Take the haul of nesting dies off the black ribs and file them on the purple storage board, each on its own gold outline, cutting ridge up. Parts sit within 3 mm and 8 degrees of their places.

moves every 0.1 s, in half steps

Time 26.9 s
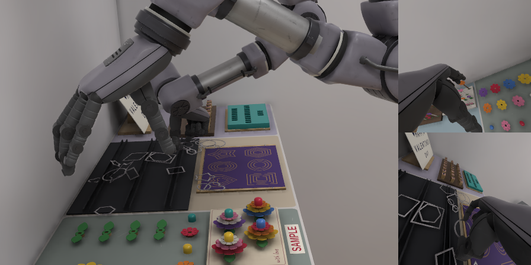C517 R487612582496600506556497583022t515521609i523571610m505545565r488542558l473538552e550539558 L472554409500600500598500522096t515512623i526395624m505394625r484394622l460398603e564541438

R606516470492552491500
R589530475494538494500
R566534483495526494500
R541530488497516497500
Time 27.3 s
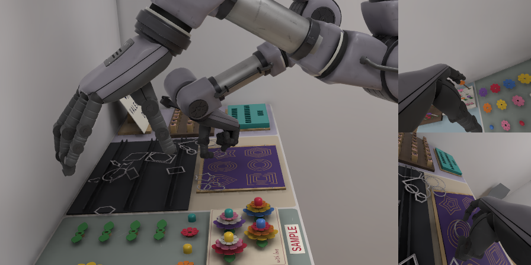C517 R505619576501600502576498565022t515521609i523571610m505545565r488542558l473538552e558537556 L472554409500600500598500522096t515512623i526395624m505394625r484394622l460398603e564541438

R521518494499508498500
R507506498
hold
R500500500
hold
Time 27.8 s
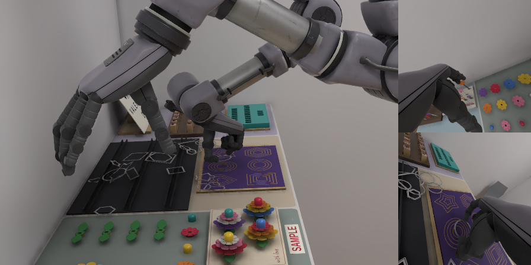C517 R507620576502600502577497564022t515521609i523571610m505545565r488542558l473538552e558537556 L472554409500600500598500522096t515512623i526395624m505394625r484394622l460398603e564541438

R500506500501500504500
R499516502505500510500
R502520501505500510500
R500520500502500507500
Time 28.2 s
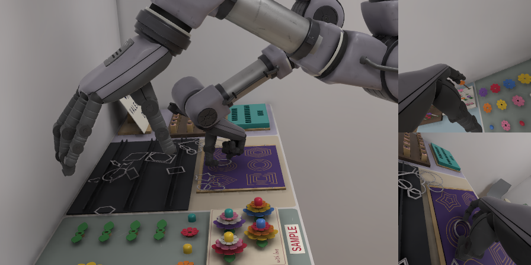C517 R507623576497600504577500564022t515521609i523571610m505545565r488542558l473538552e559536555 L472554409500600500598500522096t515512623i526395624m505394625r484394622l460398603e564541438

R500516500
R500512500
R500508500t501504499i500497499l500501500
Rt501501499i500500499m500499504r500499503l500500503
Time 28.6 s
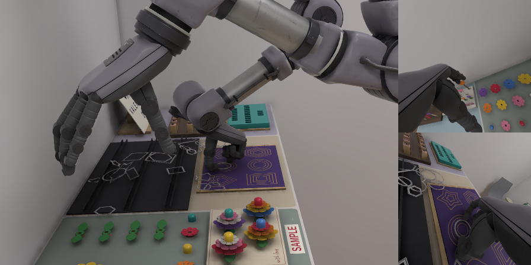C517 R507625576496600504577501564022t515521609i523571610m505545565r488542558l473539552e558537555 L472554409500600500598500522096t515512623i526395624m505394625r484394622l460398603e564541438

Rt500497500i500504500m500500506r500498507l500499505
Rt500496500i500505500m500500506r500498507l500499505
R500502500i500505501m500500506r500499505l500499504
Rt500496500i500505501
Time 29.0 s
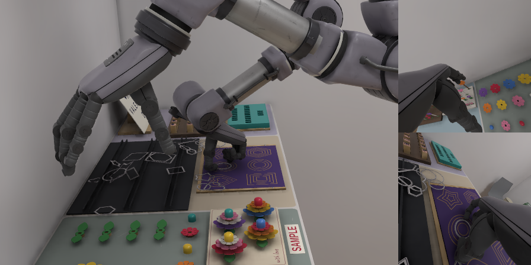C517 R506626576496600504577501564026t515518608i523574609m505544573r489540566l473537559e558537555 L472554409500600500598500522096t515512623i526395624m505394625r484394622l460398603e564541438

hold
hold
Rt501499501i500504502
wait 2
R502492501
R502484501500498500500
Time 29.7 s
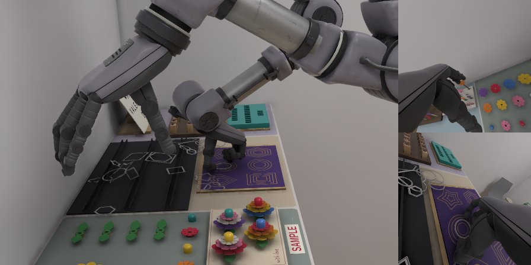C517 R506625576496600504577501564030t516516609i524578610m505544574r489540566l473537559e559537555 L472554409500600500598500522096t515512623i526395624m505394625r484394622l460398603e564541438

R499478498500486500500t500501500i500500499
R497478495500470500500i500498499
R499482491500448500500
R497486489500432500500
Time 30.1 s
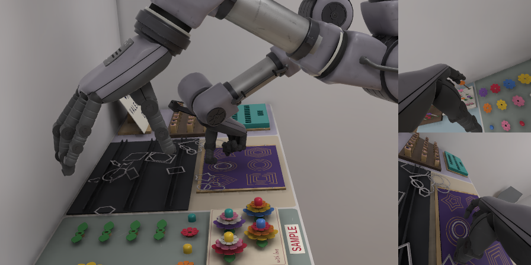C517 R506620575495600503561501579029t516516609i524577610m505544574r489540566l473537559e564534552 L472554409500600500598500522096t515512623i526395624m505394625r484394622l460398603e564541438

R496490486500422500500i500499500
R494492486499416502500
R492492485499414502500
R493494483499416502500
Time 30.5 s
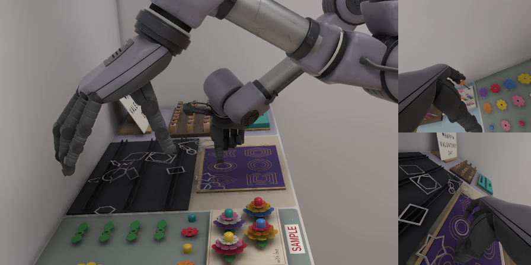C517 R505618572495600499503501600028t516517609i524576610m505544574r489540566l473537559e576528549 L472554409500600500598500522096t515512623i526395624m505394625r484394622l460398603e564541438

R491496483499414502500
R493496483499414502500
R493496483499414502500
R491498481499414502500
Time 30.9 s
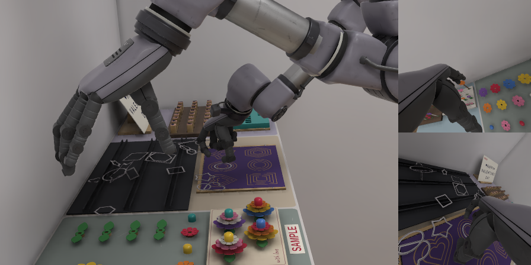C517 R503617568496600496442501581028t516517609i524576610m505544574r489540566l473537559e585522555 L472554409500600500598500522096t515512623i526395624m505394625r484394622l460398603e564541438

R491498481498416499500
R491498481498416499500
R491498483498424501500
R492498485498436501500
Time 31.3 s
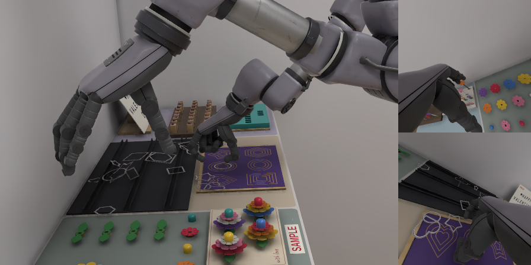C517 R501617563500600494405502532028t516517609i524576610m505544574r489540566l473537559e587519564 L472554409500600500598500522096t515512623i526395624m505394625r484394622l460398603e564541438

R491500487499446502500
R493500489500456500500
R495500490500458500500
R495500488500454500500
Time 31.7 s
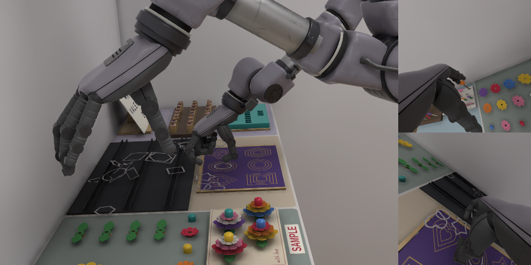C517 R499617561501600494400501496028t516517609i524576610m505544574r489540566l473537559e586519567 L472554409500600500598500522096t515512623i526395624m505394625r484394622l460398603e564541438

R494502486501448498500
R493502483501440498500
R490502478500426500500
R491502476500420500500
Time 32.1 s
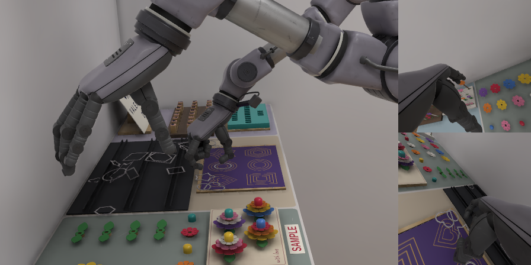C517 R498617557503600496413501452028t516517609i524576610m505544574r489540566l473537559e581521576 L472554409500600500598500522096t515512623i526395624m505394625r484394622l460398603e564541438

R489502474499416498500
R488504471499414498500
R487504473499416498500
R488506471501416498500
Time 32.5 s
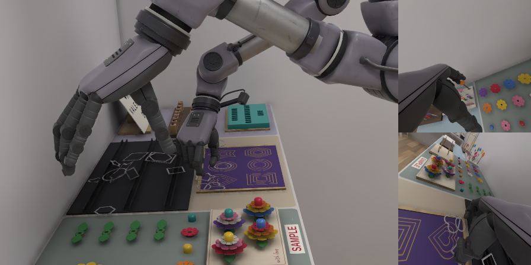C517 R496618552505600499452501413028t516517609i524576610m505544574r489540566l473537559e568527582 L472554409500600500598500522096t515512623i526395624m505394625r484394622l460398603e564541439

R489506476501428498500
R491508476499440498500
R495506484501456498500
R495504490501472498500
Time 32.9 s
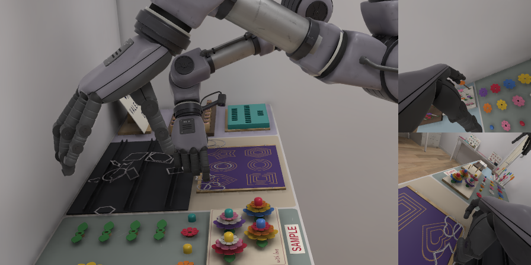C517 R493619546505600502504501400028t516517609i524576610m505544574r489540566l473537559e557533576 L472554409500600500598500522096t515512623i526395624m505394625r484394622l460398603e564541439

R499504496
hold
R502500501
R500500500500500500500
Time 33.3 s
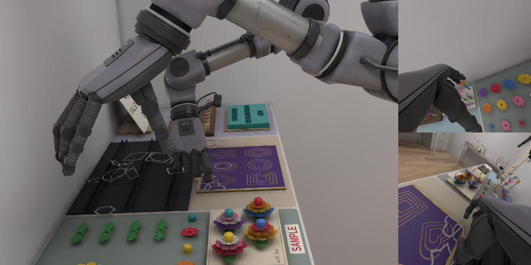C517 R493620545506600502509501400028t516517609i524576610m505544574r489540566l473537559e556534574 L472554409500600500598500522096t515512623i526395624m505394625r484394622l460398603e564541438

R496500499t500503500i500498500
R485496495t500507500i500495500
R469492491500502500500t499510500i499492500
R443490482499506502500t499511500i499490500
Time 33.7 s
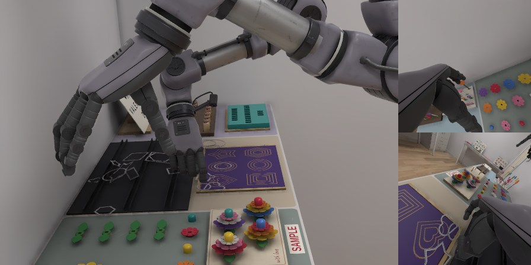C517 R490619544505600502509501400019t516523609i523571610m505544574r489540566l473537559e553535573 L472554409500600500598500522096t515512623i526395624m505394625r484394622l460398603e564541438

R418488473499508504500i499489500
R394488465498510506500t500505500i499489500
R380492461499510504500t500503500i499495500
R374498459501510504500t501504500i500496500
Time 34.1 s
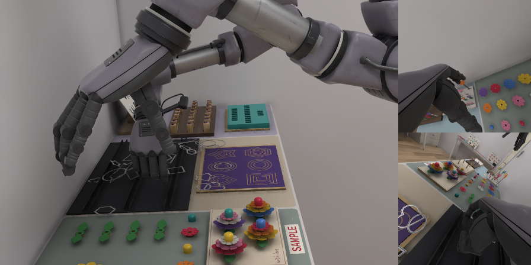C517 R468617537503600500502500400004t515532609i522558610m505544574r489540566l473537559e537540566 L472554409500600500598500522096t515512623i526395624m505394625r484394622l460398603e564541439

R376504460501508504500t501495499i500498499
R392508465499506504500t501499498i500495498m500500498r500501498l500501499
R408510472499506504500t500501500i500499500m500499500r500501500l500500501
R437510481t499504500i500501500r500500501l500500501
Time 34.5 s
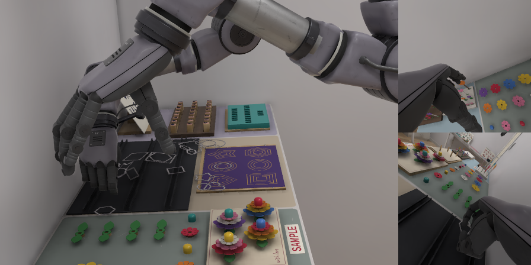C517 R443618529501600500496500400003t516531608i522555609m505544573r489540565l473538559e515540557 L472554409500600500598500522096t515512623i526395624m505394625r484394622l460398603e564541439

R464508489t499505501i500502501m500500501
R483506495t500502499i500499499m500500499r500500499l500500499
Rt500501500i500501500m500501500r500500499l500500499
Rt500501500r500500501l500501500
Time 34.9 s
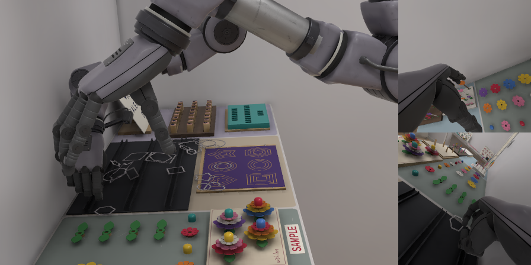C517 R438620528500600500496500400000t515535608i522556609m505543574r489540565l473538559e509538555 L472554409500600500598500522096t515512623i526395624m505394625r484394622l460398603e564541438

Ri500501501r500500501l500500501
R501502498
R509508499
R515516498500502500500
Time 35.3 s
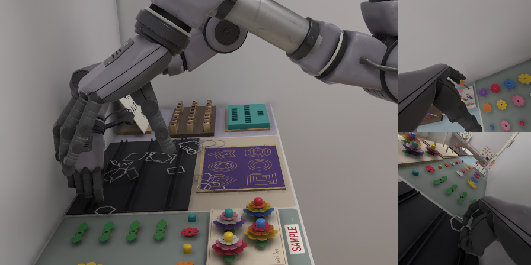C517 R439620528500600500496500400000t515536608i522557610m505544574r489540566l473538560e509539555 L472554409500600500598500522096t515512623i526395624m505394625r484394622l460398603e564541438

R513522500
R504522499
R500518500
R500512500
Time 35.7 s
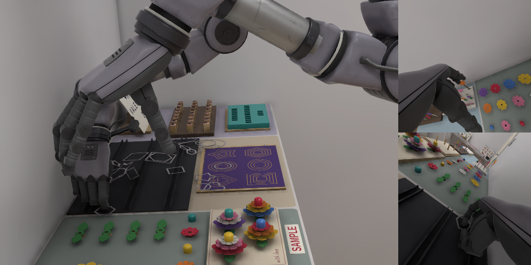C517 R441625527500600500495500400000t515536608i522557610m505544574r489540566l473538560e509538554 L472554409500600500598500522096t515512623i526395624m505394625r484394622l460398603e564541438

R502506501
hold
hold
Rt500503500i500496500
R500502500t500505500i499495500
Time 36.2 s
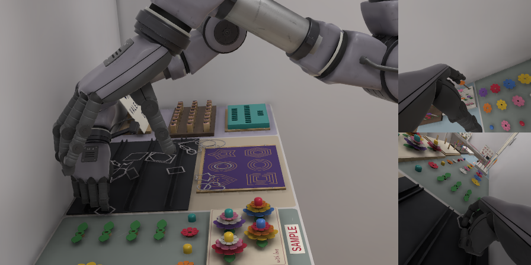C517 R441626528500600500495500400000t515538608i522554610m505544574r489540566l473538560e509538554 L472554409500600500598500522096t515512623i526395624m505394625r484394622l460398603e564541438

Ri499495500
Rt500503500i500496500
Rt500499500i500499500
Rt501502498i500497498m500500498r500500498l500500498
Rt501503498i500497497m500500497r500500497
Rt501504498i500496498m500500497r500500497l500500497
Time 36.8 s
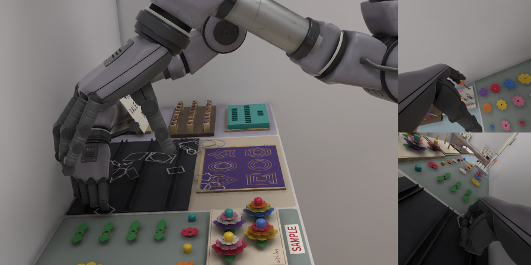C517 R441626527500600500495500400000t515539608i521552609m505544572r489540564l473538558e509538554 L472554409500600500598500522096t515512623i526395624m505394625r484394622l460398603e564541438

Rm500500497r500500497
Rm500500497r500500497l500500498
Rm500500497r500500497l500500498
hold
Rm500500497r500501497l500500498
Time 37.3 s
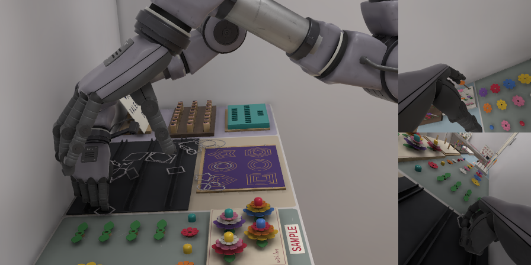C517 R441626527500600500495500400000t515539608i521552609m505544568r489540560l473538555e509538554 L472554409500600500598500522096t515512623i526395624m505394625r484394622l460398603e564541438

R501496502
R501486502
R503472503500496500500m500500498r500501499l500501499
R510454507500492500500
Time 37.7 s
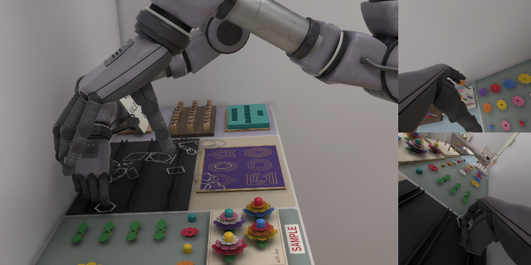C517 R441622528500600500497500400000t515539608i521552610m505544565r488542558l473538554e511539555 L472554409500600500598500522096t515512623i526395624m505394625r484394622l460398603e564541438

R530446524500480500500
R557446547500462500500l500501499
R578450566500448500500
R590462576499444498500
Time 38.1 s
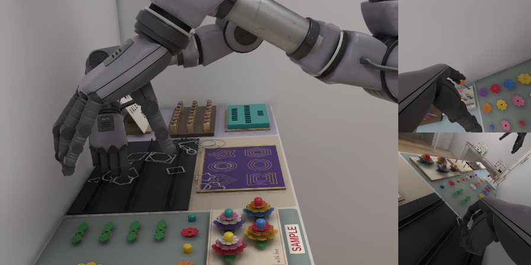C517 R452611537499600500522501402000t515539608i521552610m505544564r488542557l472539552e521540564 L472554409500600500598500522096t515512623i526395624m505394625r484394622l460398603e564541438

R597476580499444498500
R600484583501446498500
R600492583501448498500
R602496584499448498500
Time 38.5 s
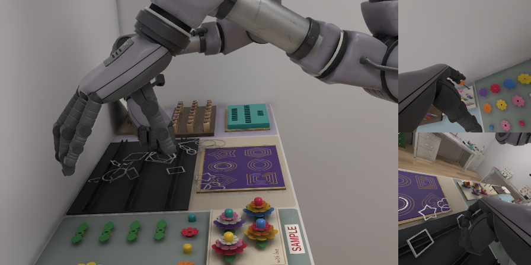C517 R474607555499600500559501419000t515539608i521552610m505544564r488542557l472539552e533537579 L472554409500600500598500522096t515512623i526395624m505394625r484394622l460398603e564541438

R600502583499452498500
R600508583501454498500
R598514582501458498500
R597518580501460498500
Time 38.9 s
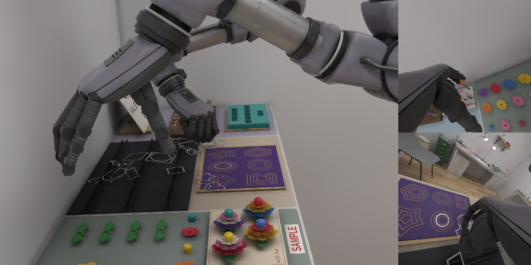C517 R496608573500600500583500444000t515539608i521552610m505544564r488542557l472539552e547530592 L472554409500600500598500522096t515512623i526395624m505394625r484394622l460398603e564541438

R597524580500462500500
R595532579500464500500
R586536573500470500500
R574538560500476500500
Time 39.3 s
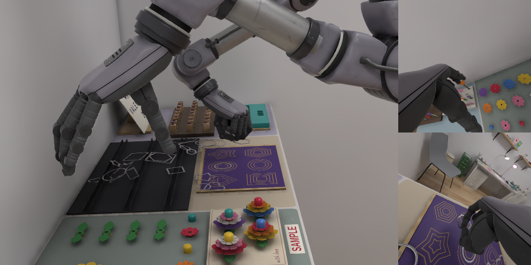C517 R514614588500600499594500466000t515539608i521552610m505544564r488542557l472539552e558522598 L472554409500600500598500522096t515512623i526395624m505394625r484394622l460398603e564541438

R554532544502482499500
R535524530502488499500
R520514517
hold
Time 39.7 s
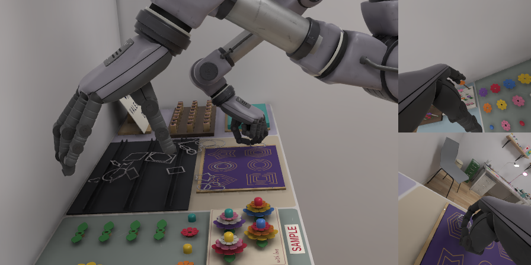C517 R525620598501600500597499478000t515539608i521552610m505544564r488542557l472539552e561521598 L472554409500600500598500522096t515512623i526395624m505394625r484394622l460398603e564541438

hold
hold
hold
R498510499499498496500
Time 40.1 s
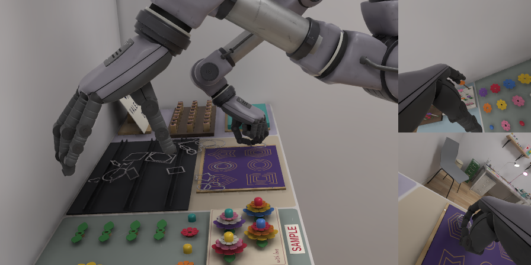C517 R526620598501600500597499478000t515539608i521552610m505544564r488542557l472539552e561521598 L472554409500600500598500522096t515512623i526395624m505394625r484394622l460398603e564541438

R496518499500498492500
R497518497
R500514500
R502512501
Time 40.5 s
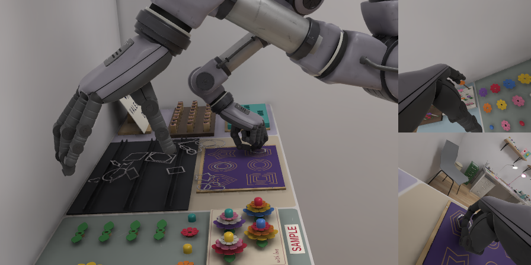C517 R525624598504600500598496478000t515539608i521552610m505544564r488542557l472539552e558525594 L472554409500600500598500522096t515512623i526395624m505394625r484394622l460398603e564541438

R500508500t501503499i500497498
R500504500t500501499i500499499
Rt500499500i500501500
hold
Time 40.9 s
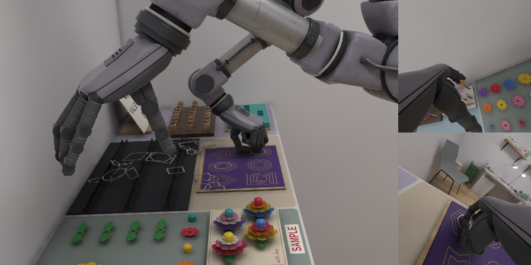C517 R525625597504600500598496478000t515539608i521552610m505544564r488542557l472539552e558526593 L472554409500600500598500522096t515512623i526395624m505394625r484394622l460398603e564541438

Rt500498500i500502500m500500501r500500501l500500501
R500500500t500495500i501506500m500499505r500499504l500499504
Rt500493500i501508500m500499507r500499505l500499505
Rt500496500m500500506r500499505l500499504
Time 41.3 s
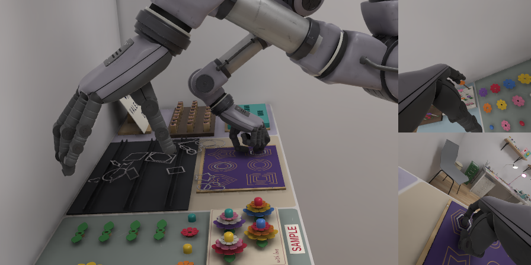C517 R525625597504600500598496478003t515533608i522559610m505543570r489541562l473538557e558526593 L472554409500600500598500522096t515512623i526395624m505394625r484394622l460398603e564541438

Rm500500505r500499505l500499503
hold
Rm500500502
Rl500500501
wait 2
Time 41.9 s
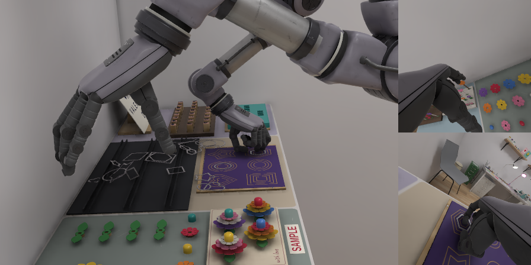C517 R525625597504600500598496478004t515533608i522561610m505543574r489540566l473537559e558526593 L472554409500600500598500522096t515512623i526395624m505394625r484394622l460398603e564541438

R500490500
R498480499
R485468502498506501500
R466458502496512505500t500501500i500498500
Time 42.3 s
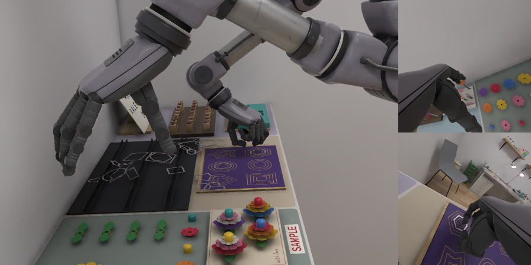C517 R523620597503600499597497476004t515533608i522561610m505543574r489540566l473538559e558523597 L472554409500600500598500522096t515512623i526395624m505394625r484394622l460398603e564541438

R436458503495520509500i500499499
R410466502492528512500t501503499i500497498m500500499r500500499l500500499
R389478501491530514500t500501500i500499500m500501500r500500501l500500501
R384488502492530512500t500499501i500501501r500500501l500500501
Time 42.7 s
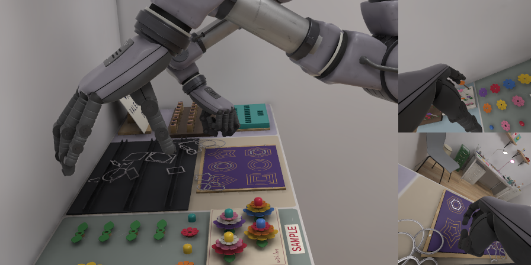C517 R502613598493600495590504457001t516535608i522558609m505544574r489540566l473537560e549518607 L472554409500600500598500522096t515512623i526395624m505394625r484394622l460398603e564541438

R381498499494528513500t500501500i500499500m500500499r500500499l500500499
R383502500496526513500t500500501i500499500m500499500r500499500l500500499
R383508500496526513500t500501500r500499500
R389512501496522511500t500503499i500498499m500500499r500500499l500500499
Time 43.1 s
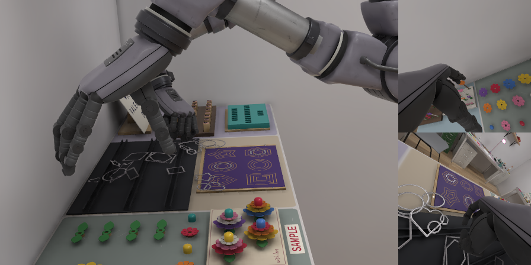C517 R476614598483598494579510439001t516535608i522558609m505543574r489539566l473537559e532522605 L472554409500600500598500522096t515512623i526395624m505394625r484394622l460398603e564541439

R406514500497516510500t500500499i500500501m500500501r500501500l500500501
R421512499500512508500t500502499i500498499m500500499r500501499l500501500
R446510500501508504500t500500501i500500501m500500501r500500501l500500501
R466508500501506504500t500501500i500499499
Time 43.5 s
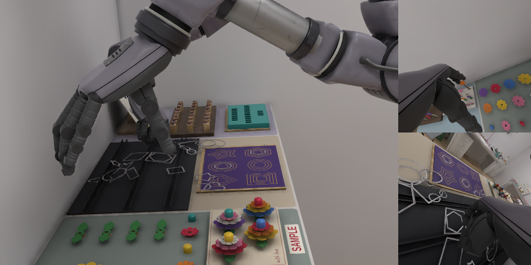C517 R460617598478597494573512433000t516536608i522557609m505543574r489540566l473538559e518526598 L472554409500600500598500522096t515512623i526395624m505394625r484394622l460398603e564541439

R485504500t501503499i500497499m500500497r500500498l500500498
Rt500500501i500500501m500500501r500500501l500500501
Rt500499501i500501501m500500501r500500501l500500501
Rl500500501
hold
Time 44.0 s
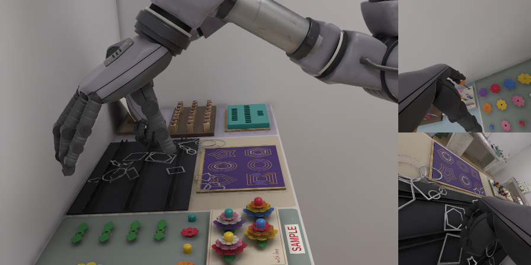C517 R459617598477597495572513432000t516536609i522556609m505543574r489540566l473538560e517527598 L472554409500600500598500522096t515512623i526395624m505394625r484394622l460398603e564541438

hold
R506504508
R512510516
R516512517
R512514514
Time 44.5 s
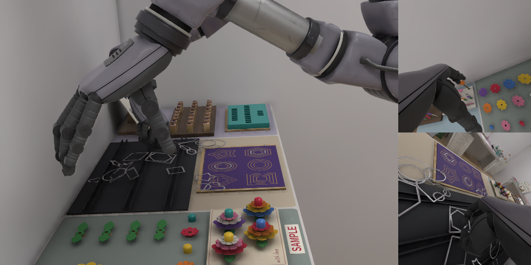C517 R461619600477597495572513432000t516536609i522556609m505543574r489540566l473538560e517526598 L472554409500600500598500522096t515512623i526395624m505394625r484394622l460398603e564541438

R508516509
R501514502
R499512502
R499510502
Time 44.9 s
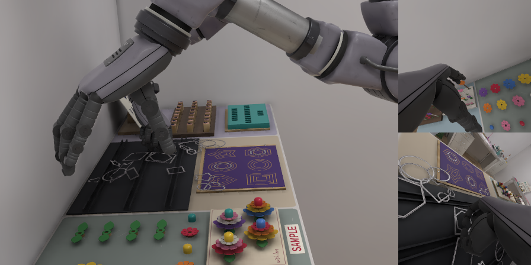C517 R462622602477597495572513432000t516536609i522556609m505543574r489540566l473538560e516527597 L472554409500600500598500522096t515512623i526395624m505394625r484394622l460398603e564541438

R498508501
R500508500
R500504500
hold
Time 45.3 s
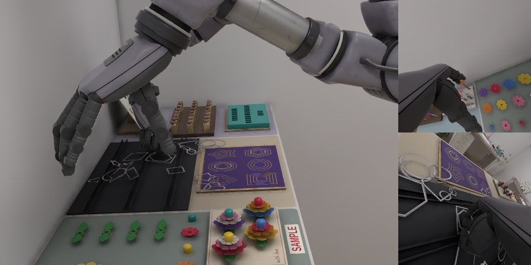C517 R462623602477597495572513432000t516536609i522556609m505543574r489540566l473538560e514527596 L472554409500600500598500522096t515512623i526395624m505394625r484394622l460398603e564541438

Rt500502500i500498500
Rt500505500i500495500
hold
Rt500504500i500495500
Rt500501499i500499499
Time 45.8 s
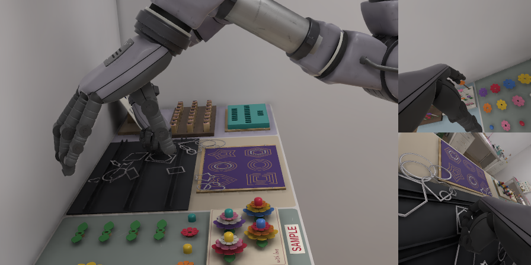C517 R462623602477597495572513432000t516540609i521552610m505543574r489540566l473538560e514527596 L472554409500600500598500522096t515512623i526395624m505394625r484394622l460398603e564541438

Rt501503497i500497497m500500498r500500498l500500498
Rt501504497i500497497m500500497r500500497
Ri500496498m500500497r500500497l500500497
Rm500500497r500500497
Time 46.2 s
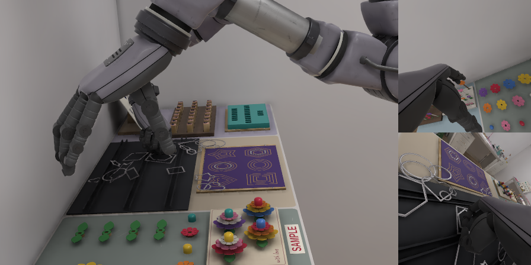C517 R462623602477597495572513432000t516540608i521552609m505543571r489540563l473538557e514527596 L472554409500600500598500522096t515512623i526395624m505394625r484394622l460398603e564541438

R500498500m500500497r500500497l500500498
R500490500m500500497r500500497l500500498
R502480501
R506466502501502498500m500500497r500501498l500501498
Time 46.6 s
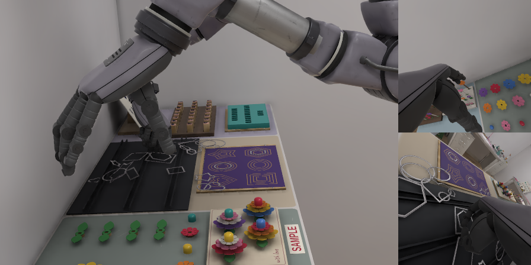C517 R462621602477597495572513432000t516540608i521552610m505543568r489540560l473538555e516527598 L472554409500600500598500522096t515512623i526395624m505394625r484394622l460398603e564541438

R516454501499506498500
R549450503499516498500
R583454502497526495500t500504498m500501498r500501499l500501499
R610466502495530494500
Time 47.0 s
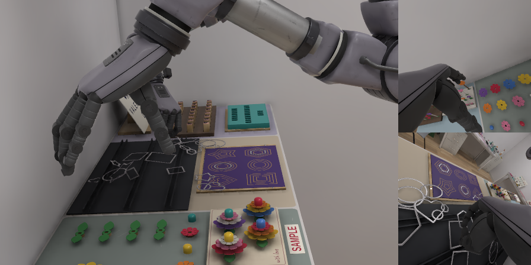C517 R473611602479598497564511424000t516540608i521552610m505544565r488541558l473539553e531517612 L472554409500600500598500522096t515512623i526395624m505394625r484394622l460398603e564541438

R621480502495530494500
R627494501495530494500
R625506503495528496500
R624518505495526496500
